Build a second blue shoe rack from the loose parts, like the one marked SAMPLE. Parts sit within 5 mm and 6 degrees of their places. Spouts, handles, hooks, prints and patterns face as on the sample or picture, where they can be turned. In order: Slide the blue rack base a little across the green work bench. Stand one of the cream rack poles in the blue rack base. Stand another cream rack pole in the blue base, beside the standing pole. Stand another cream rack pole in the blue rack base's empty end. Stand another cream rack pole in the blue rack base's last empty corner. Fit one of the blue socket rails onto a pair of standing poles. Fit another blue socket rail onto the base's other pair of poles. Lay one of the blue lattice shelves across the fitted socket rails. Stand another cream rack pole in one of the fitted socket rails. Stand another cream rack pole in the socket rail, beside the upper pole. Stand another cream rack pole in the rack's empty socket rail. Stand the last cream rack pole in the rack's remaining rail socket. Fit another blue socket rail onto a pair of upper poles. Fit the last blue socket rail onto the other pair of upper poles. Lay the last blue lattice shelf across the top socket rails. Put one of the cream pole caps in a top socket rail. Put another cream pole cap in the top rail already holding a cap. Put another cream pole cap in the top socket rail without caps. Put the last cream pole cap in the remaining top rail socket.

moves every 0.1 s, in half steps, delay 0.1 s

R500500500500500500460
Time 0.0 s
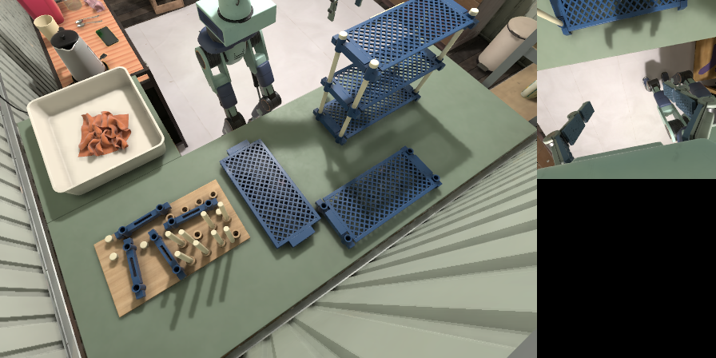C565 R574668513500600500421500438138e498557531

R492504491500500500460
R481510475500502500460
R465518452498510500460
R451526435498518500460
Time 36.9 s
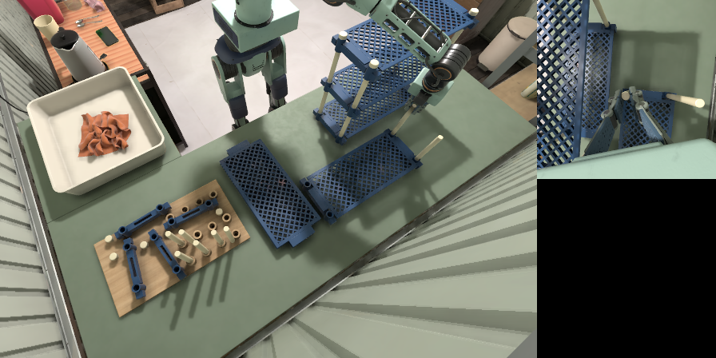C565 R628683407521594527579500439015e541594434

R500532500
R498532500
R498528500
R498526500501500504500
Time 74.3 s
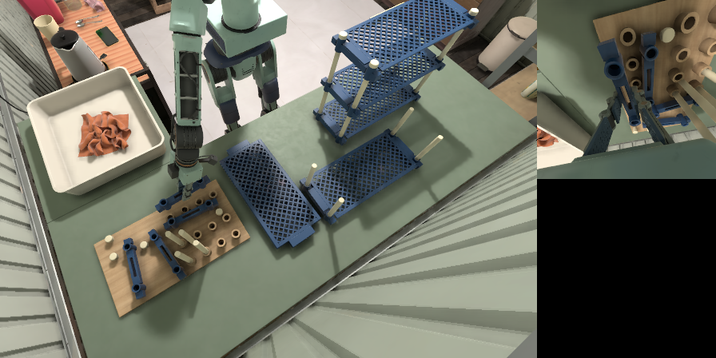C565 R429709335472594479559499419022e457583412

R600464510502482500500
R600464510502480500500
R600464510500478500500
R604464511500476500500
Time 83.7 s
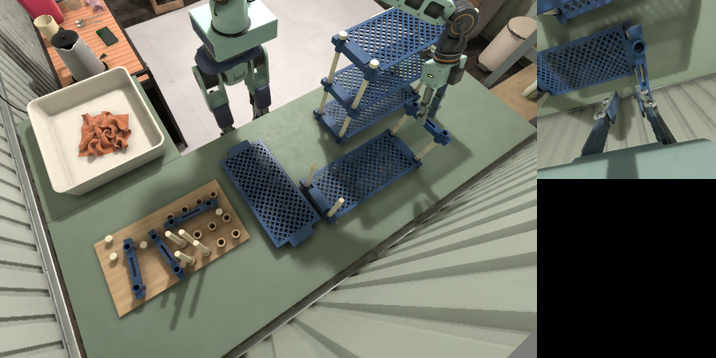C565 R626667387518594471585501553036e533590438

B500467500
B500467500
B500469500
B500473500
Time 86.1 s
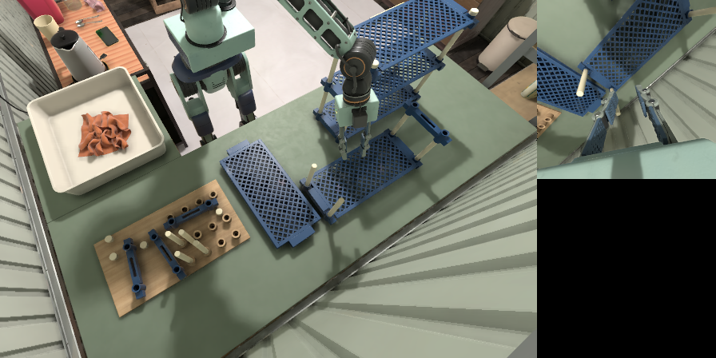C565 R561665351522594473597479507041e479565414

R411496455510534488500
R413498457510534488500
R411498457510532490500
R413496457510532490500
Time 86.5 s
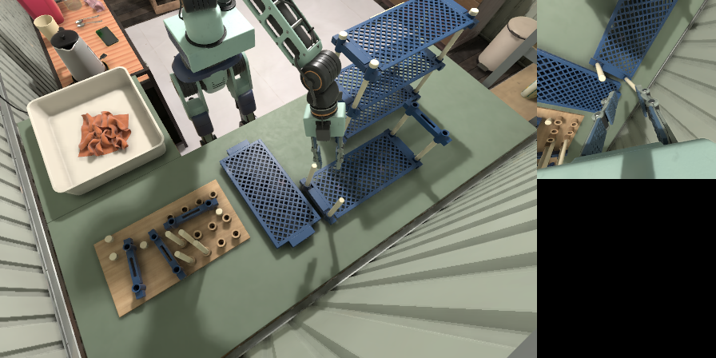C565 R541665342525593474593470481041e466560412

R411496455510534488500
R413498457510532488500
R413496455510534488500
R413496455510534488500
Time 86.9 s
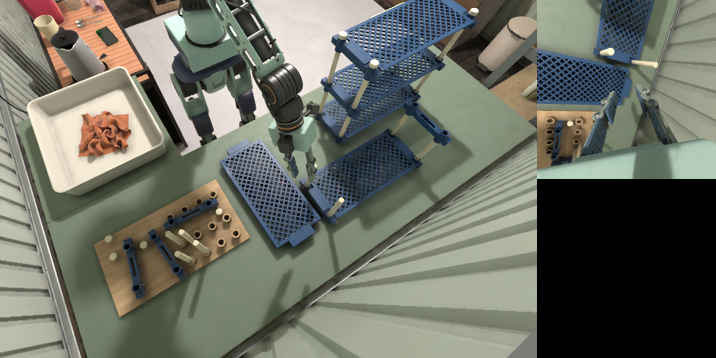C565 R522664332527593475582464456041e455558410

R411498457508532488500
R409498456508534488500
R413496457510534488500
R413496455510532488500
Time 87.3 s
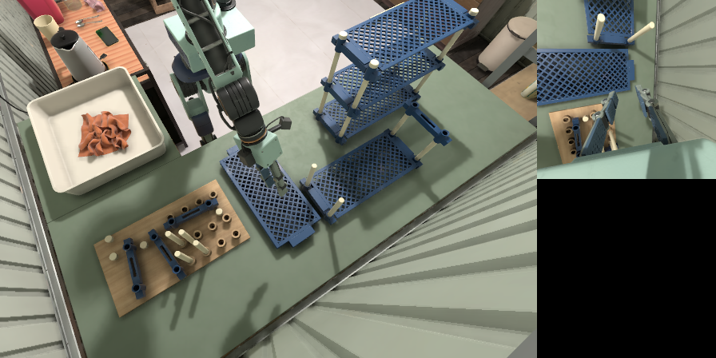C565 R502663322530592474564460434041e444559409

R410498454510534488500
R411498455510534488500
R411496457510534488500
R411496455510534488500
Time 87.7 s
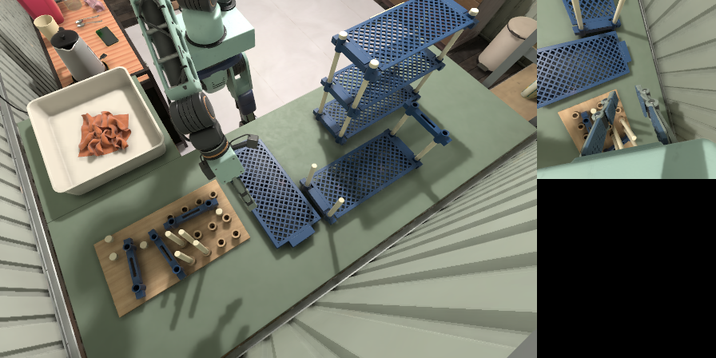C565 R482662312532591473541461418041e435561407

R411498455508532490500
R413498457508532490500
R413496455508534488500
R411498455510534488500
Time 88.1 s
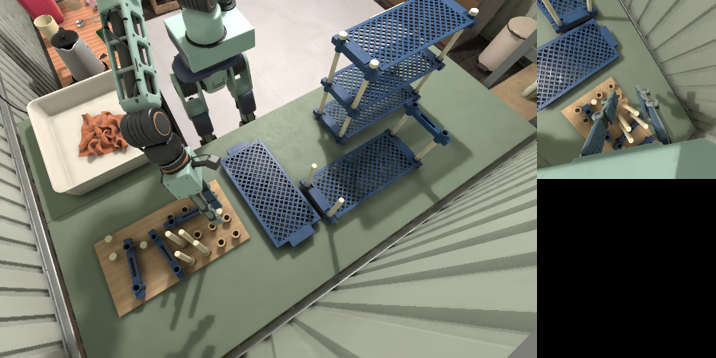C565 R463661302533590471515465408041e427566404

R411500455510534488500
R413502457508532488500
R414506459508532488500
R412514459508534488500
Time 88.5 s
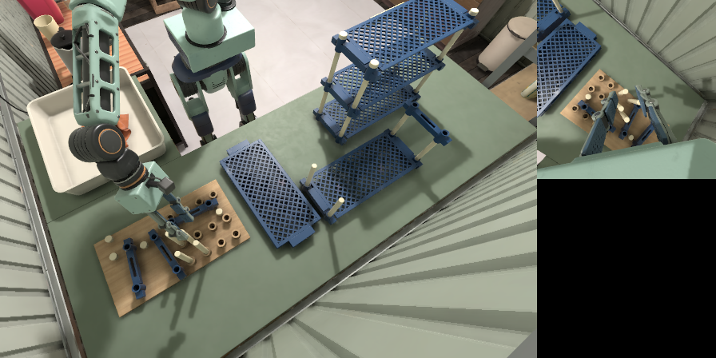C565 R443662293534589469489471405041e420574399

R412524459510534488500
R417534464508534488500
R422550469508534488500
R432562478508534488500
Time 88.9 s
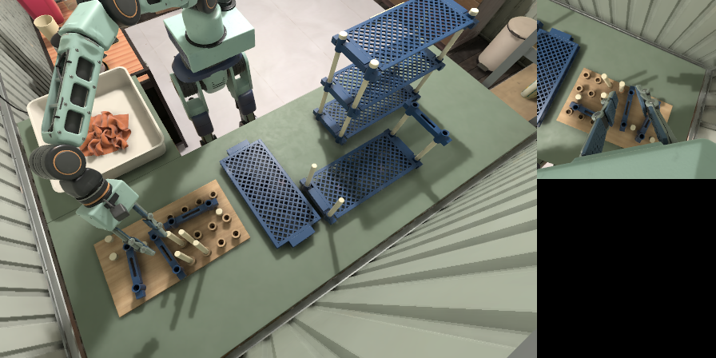C565 R424668284534588467462481410041e414586393

R448576486508534488500
R465586497508534488500
R483596508508534488500
R497596513508532488500
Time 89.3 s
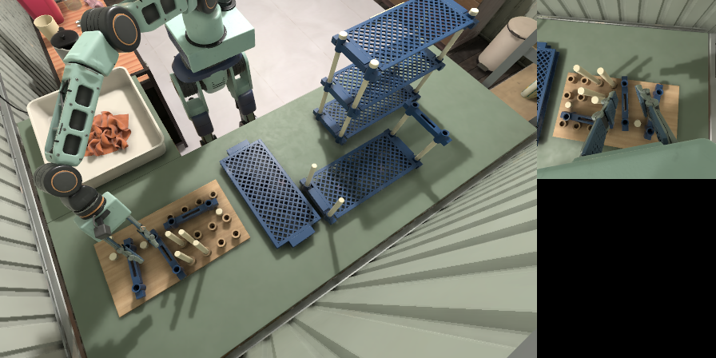C565 R414686282534587464438492422041e409600390

R502598518506526491500
R504598518505520493500
R504576511504512497500
R503550505
